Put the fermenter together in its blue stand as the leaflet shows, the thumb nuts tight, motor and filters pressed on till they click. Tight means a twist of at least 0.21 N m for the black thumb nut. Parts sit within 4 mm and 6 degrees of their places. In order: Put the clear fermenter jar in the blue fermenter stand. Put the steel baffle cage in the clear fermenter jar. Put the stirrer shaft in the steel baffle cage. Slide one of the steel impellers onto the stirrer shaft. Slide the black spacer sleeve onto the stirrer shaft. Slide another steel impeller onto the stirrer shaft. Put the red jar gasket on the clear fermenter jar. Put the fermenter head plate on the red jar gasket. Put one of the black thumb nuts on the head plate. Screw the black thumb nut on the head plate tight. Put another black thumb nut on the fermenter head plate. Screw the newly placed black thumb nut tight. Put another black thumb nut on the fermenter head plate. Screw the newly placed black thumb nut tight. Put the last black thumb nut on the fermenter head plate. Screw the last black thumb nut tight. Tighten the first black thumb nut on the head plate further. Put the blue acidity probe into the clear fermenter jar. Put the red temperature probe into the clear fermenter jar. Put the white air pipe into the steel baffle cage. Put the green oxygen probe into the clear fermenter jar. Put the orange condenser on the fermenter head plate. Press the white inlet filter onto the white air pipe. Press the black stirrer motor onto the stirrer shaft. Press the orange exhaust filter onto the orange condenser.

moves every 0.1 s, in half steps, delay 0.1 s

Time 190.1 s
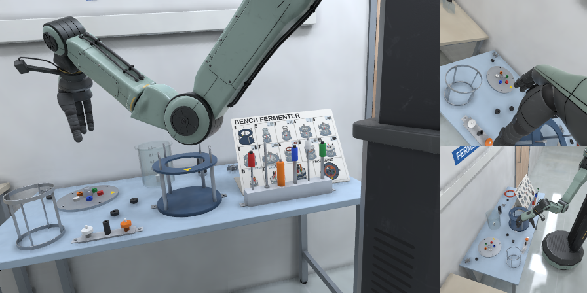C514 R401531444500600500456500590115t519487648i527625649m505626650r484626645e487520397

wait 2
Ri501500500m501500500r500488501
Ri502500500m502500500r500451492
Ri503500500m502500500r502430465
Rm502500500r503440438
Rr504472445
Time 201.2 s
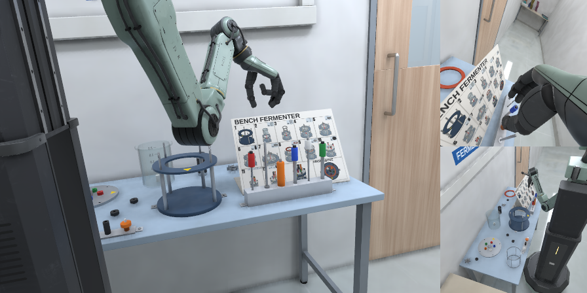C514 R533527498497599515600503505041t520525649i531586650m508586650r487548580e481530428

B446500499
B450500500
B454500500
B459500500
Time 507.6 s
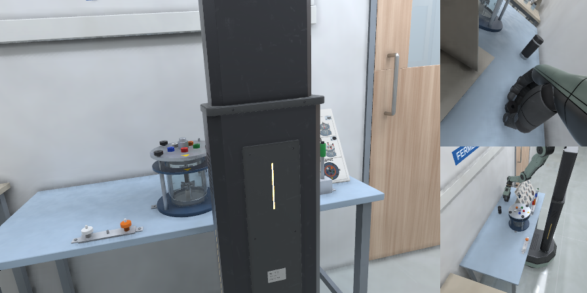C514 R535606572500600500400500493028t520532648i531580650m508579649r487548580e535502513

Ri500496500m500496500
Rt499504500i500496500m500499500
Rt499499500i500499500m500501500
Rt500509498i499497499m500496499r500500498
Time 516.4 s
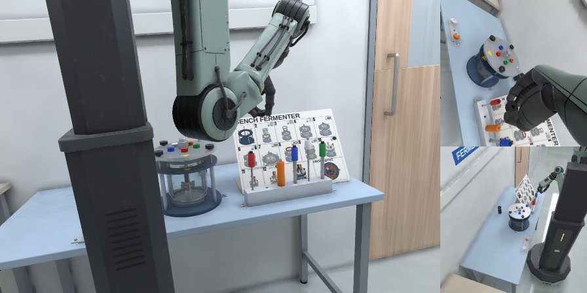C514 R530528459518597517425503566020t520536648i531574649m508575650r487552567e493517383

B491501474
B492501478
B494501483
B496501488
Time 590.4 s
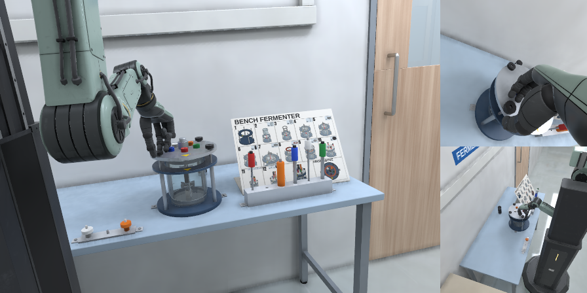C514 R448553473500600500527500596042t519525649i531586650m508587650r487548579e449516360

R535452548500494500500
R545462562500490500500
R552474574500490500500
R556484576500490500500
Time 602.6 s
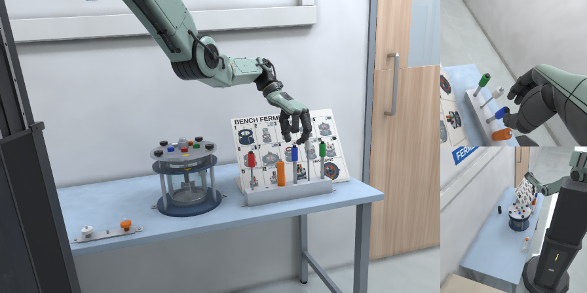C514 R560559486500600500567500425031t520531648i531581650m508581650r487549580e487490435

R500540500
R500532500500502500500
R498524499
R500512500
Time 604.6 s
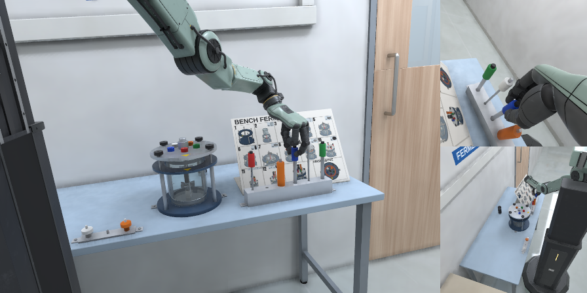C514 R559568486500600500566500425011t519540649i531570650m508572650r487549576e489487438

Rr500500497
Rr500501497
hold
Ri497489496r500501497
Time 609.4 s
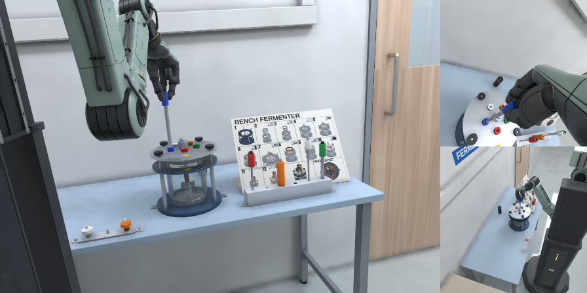C514 R455513486500600500532500595011t520540649i531569650m508571650r487551568e448516396

R498516499
R498518499
R498516499
R500516500
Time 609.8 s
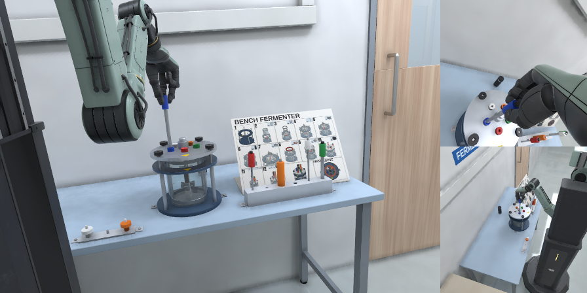C514 R455516486500600501532499595011t520540649i531569650m508571650r487551568e448516392

R500518500
hold
hold
hold
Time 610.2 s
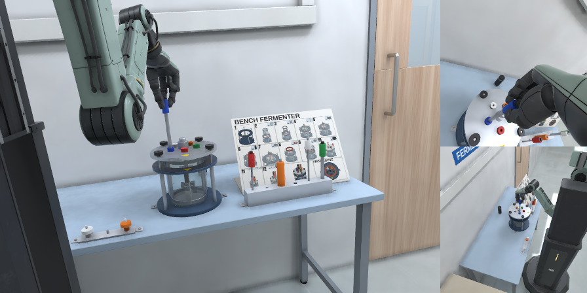C514 R455519486500600501532499595011t520540649i531569650m508571650r487551568e448517390

R500500500
hold
R500506500
R501524498
R501542498
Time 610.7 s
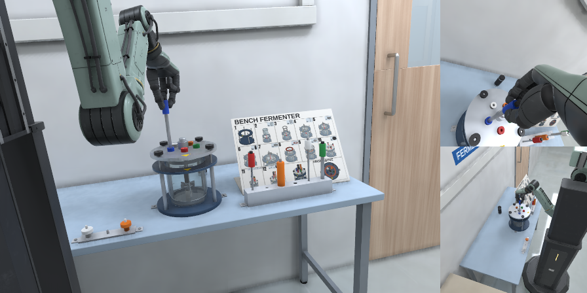C514 R455520487500600501532499595011t520540649i531569650m508571650r487551568e448517389

R500558500
R500568500
R500572500
R500568500
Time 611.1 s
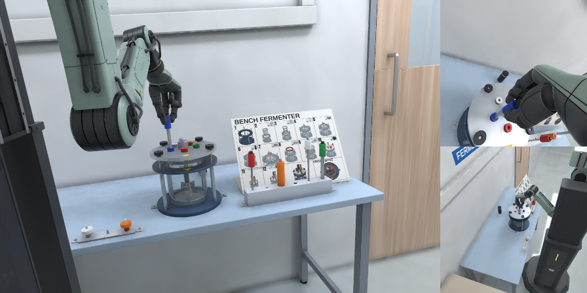C514 R455534487500600500532500595011t520540649i531569650m508571650r487551568e448517382

R501560498
R501550498
R501538498
R500524500
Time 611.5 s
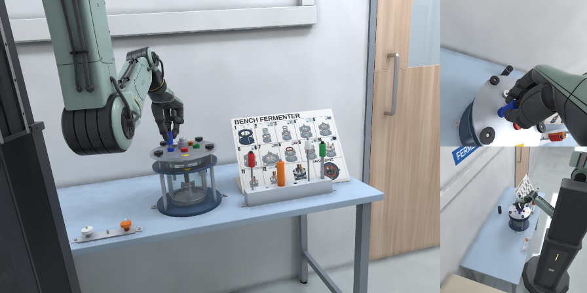C514 R455546486500600500532500595011t520540649i531569650m508571650r487551568e448517375

R498510499
hold
hold
Rt503518494i497489496m499491496
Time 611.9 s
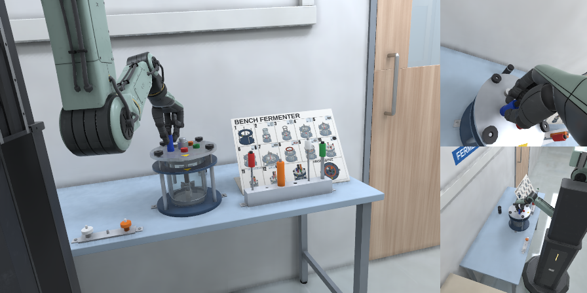C514 R455548486500600501532499595011t520540649i531569650m508571649r487551568e448517374

Rt501508498i499495499m500496499
Rt500499500i501500500m501500500
Ri500501500m500501500
hold
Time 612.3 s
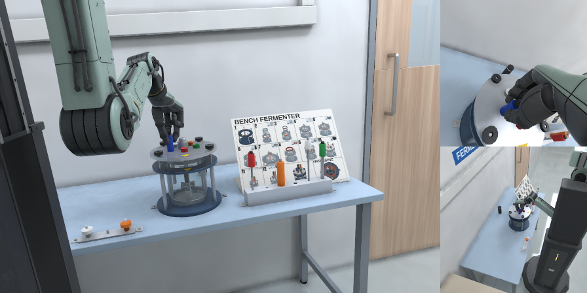C514 R455548486500600501532499595014t520538649i532570651m508572650r487551568e448517374

Rt500499500i499501500m500501500
Rt500498500i500502500m500502500
Rt500495499i500506499m500506499r500499502
Rt500493500i500511499m500509500r500498506
Rt500496500i499508499m500506500r500499506
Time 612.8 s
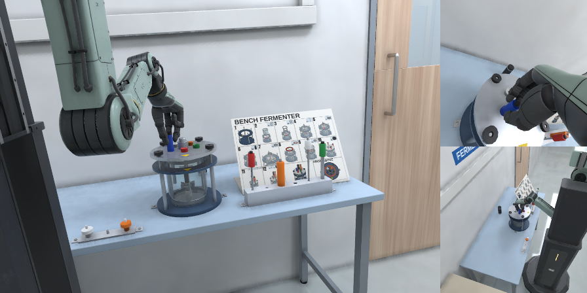C514 R455548486500600501532499595022t520535648i531575650m508577649r487551569e448517374

Ri499504500m500502500r500499507
Rm500499500r500499506
Ri500499500r500499505
Ri500499500
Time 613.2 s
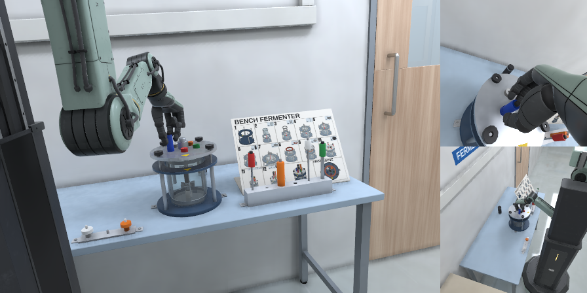C514 R455548486500600501532499595030t520532649i530581650m508581650r487549577e448517374

hold
Rr500500501
hold
R502486501
R502466501
R505448499
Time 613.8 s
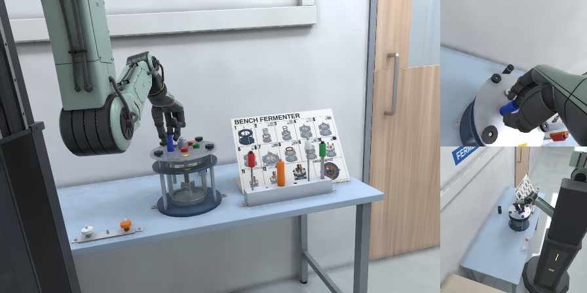C514 R455547486500600501532499595029t520532649i530580650m508580650r487549580e448517374

R513436498
R541456496
R574496491
R592518488
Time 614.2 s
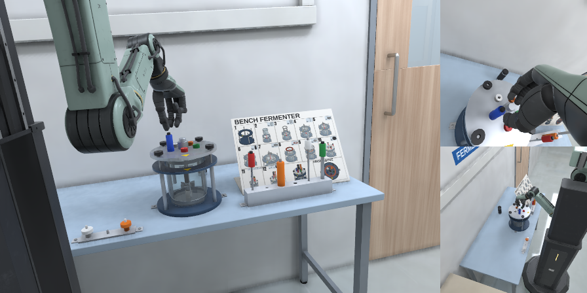C514 R459536486500600501532499595029t520532649i530580650m508580650r487549580e448517378

R596524485
R595524487
R594524489
R594524489499500497500
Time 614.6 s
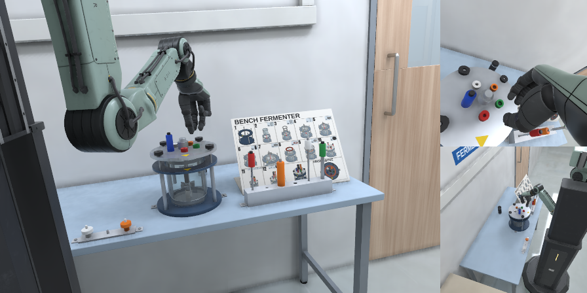C514 R480541483499600501531499595029t520532649i530580650m508580650r487549580e448517378

R593522486
R593522486
R593522486
R589522489
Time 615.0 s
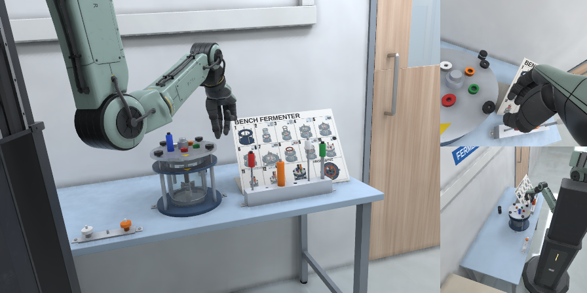C514 R501546481500600501531500595029t520532649i530580650m508580650r487549580e451517383

R581520491
R565516491498502499500
R547510494
R525506496
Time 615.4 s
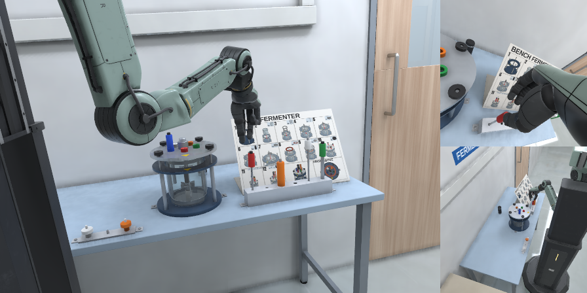C514 R519550479499600500532500595029t520532649i530580650m508580650r487549580e457517388

R508502498
hold
hold
hold
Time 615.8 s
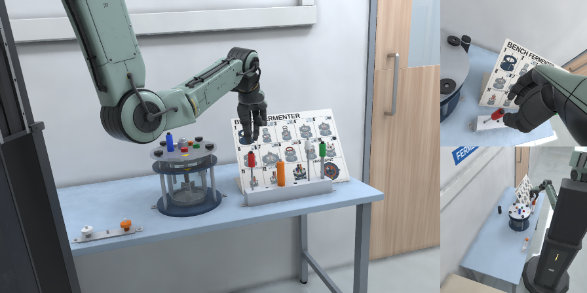C514 R522551478500600500532500595029t520532649i530580650m508580650r487549580e459516389

R500516500
R500532500
R500542500
R500544500
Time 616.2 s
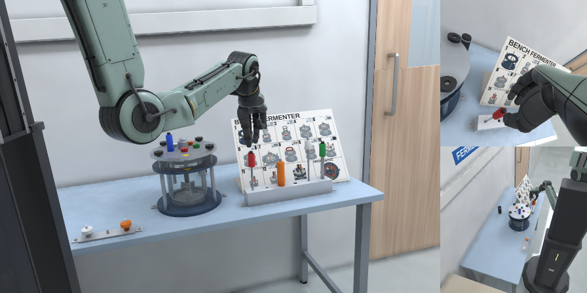C514 R522555478500600500532500595029t520532649i530580650m508580650r487549580e458516388

R500544500
R500542500
R500534500
R500524500
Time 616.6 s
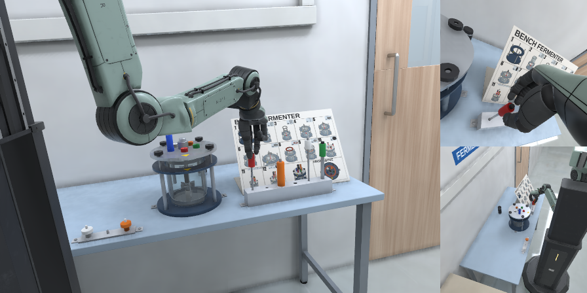C514 R522565478500600500532500595029t520532649i530580650m508580650r487549580e457517387

R500514500
hold
hold
hold
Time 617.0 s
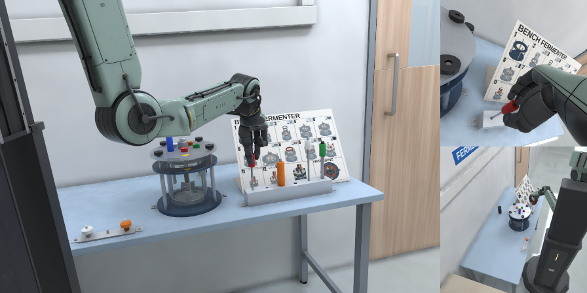C514 R522568478500600500532500595029t520532649i530580650m508580650r487549580e457517387

Rt500503500i500498500m500497500
Rt500505500i500496500m500495500
Rt500505500
Rt500504500i500496500m500495500
Rt500504500i500496500m500495500
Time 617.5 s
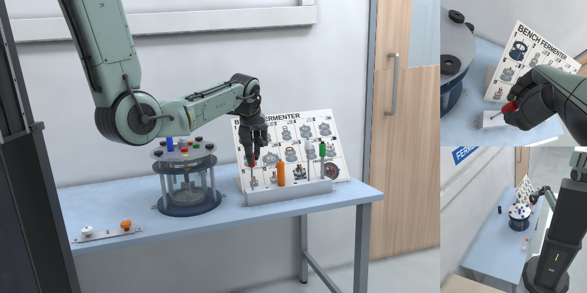C514 R522568478500600500532500595020t520537649i530577650m508576650r487549580e457517387

Rt500504500i500496500m500495500
Rt500501500i500496500m500495500
Rt500503499i500499500m500499499
Rt501511497i499496499m500496498r500500498
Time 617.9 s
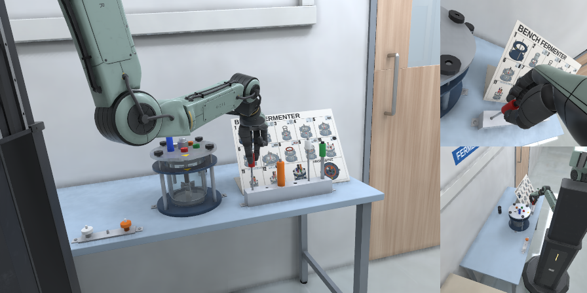C514 R522568478500600500532500595015t520538649i531573650m508571650r487549580e457517387

Rt502520494i499493498m500494497r500500496
Rt502521493i499491497m500492496
Ri499489496m499490496r500500496
Ri498489496r500500497
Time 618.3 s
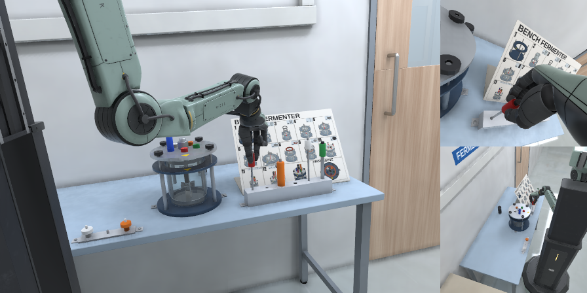C514 R522568478500600500532500595012t520541648i531573650m508571649r487549576e457517387

Rr500500497
Rr500501497
hold
Rr500501497
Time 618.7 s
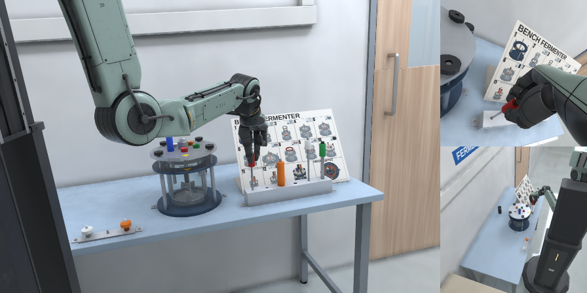C514 R522568478500600500532500595011t520541648i531573650m507570649r487549572e457517387

hold
R500490500r500501497
R500476500
R500456500
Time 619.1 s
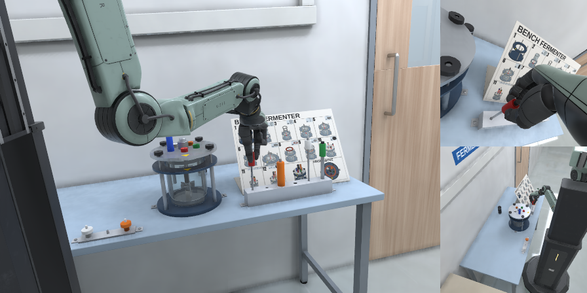C514 R522567478500600500532500595011t520541648i531573650m507570649r487551569e457517387

R500438500
R490426497
R475420491
R459420483
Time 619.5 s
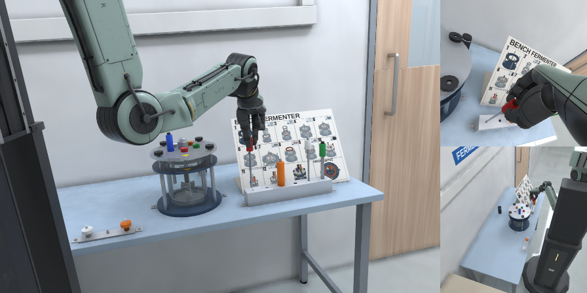C514 R521552478500600500532500595011t520541648i531573650m507570649r487551568e458517387

R443424479
R433430476
R431430475
R431430475499498502500
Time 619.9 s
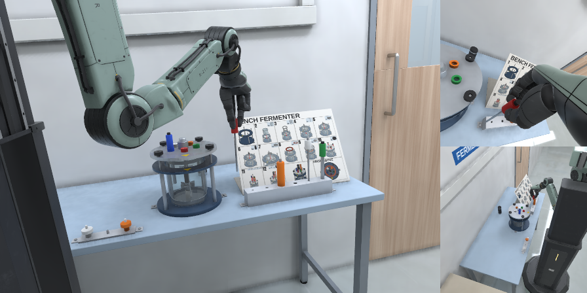C514 R508536473501600500532499595011t520541648i531573650m507570649r487551568e454517384

R430430477
R430432478
R429434483
R425444499
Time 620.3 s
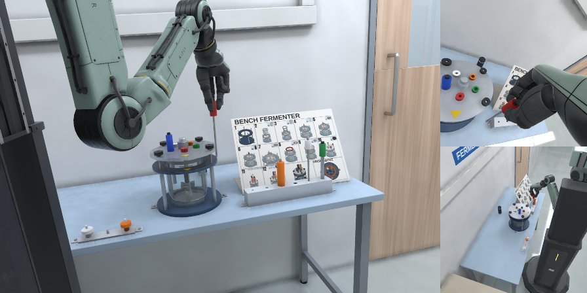C514 R493520468501600501532499595011t520541648i531573650m507570649r487551568e450517381

R420460523500500500500
R421478545
R429492556
R441500551
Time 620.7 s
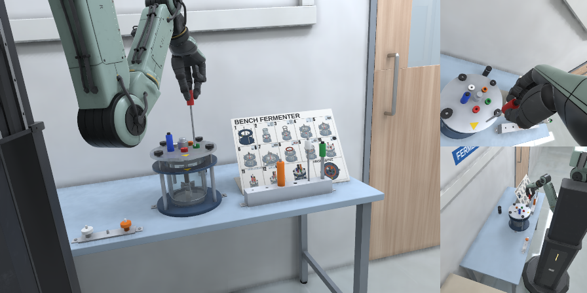C514 R476513473502600501532499595011t520541648i531573650m507570649r487551568e451517385

R458500538
R475500523
R491498508
hold
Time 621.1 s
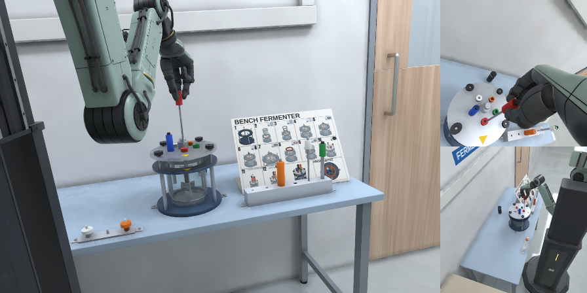C514 R467513481502600500532499595011t520541648i531573650m507570649r487551568e450517391

hold
hold
R499510497503500499500
R499518495505500499500t500519494i498489496m500492497r500501499
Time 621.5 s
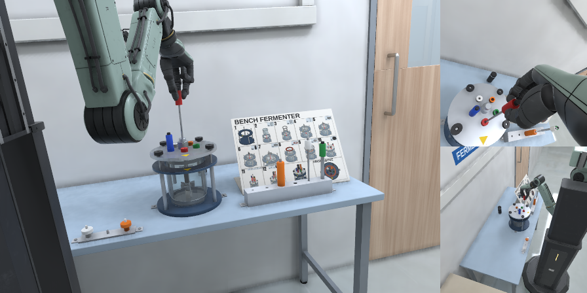C514 R467513481501600501532499595011t520541648i531573650m507570649r487551568e450517391

R499518495
R501516498
R502520501
R499520502
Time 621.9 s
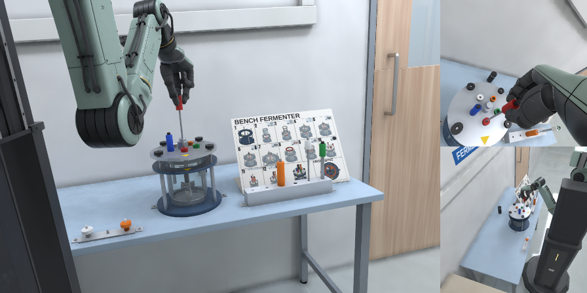C514 R467517480502600503532497595011t519541648i531573650m508570650r487552567e449517385

hold
hold
R501500498
hold
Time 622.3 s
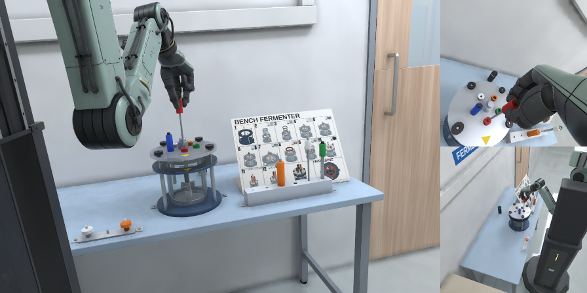C514 R467519480502600503532497595011t519541648i531573650m508570650r487552567e449517383

Rt503519493
R500506500
R500524500
R500544500
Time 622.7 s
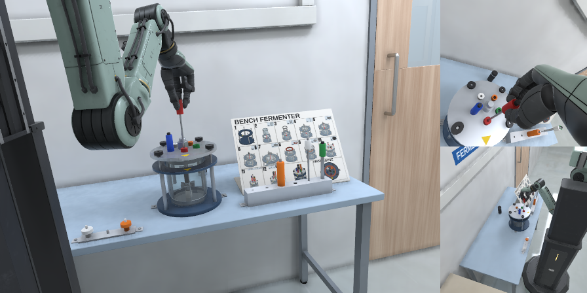C514 R467521480502600503532496595011t519541648i531573650m508570650r487552567e449517382

R500560500
R500570500
R498572499
R498568499
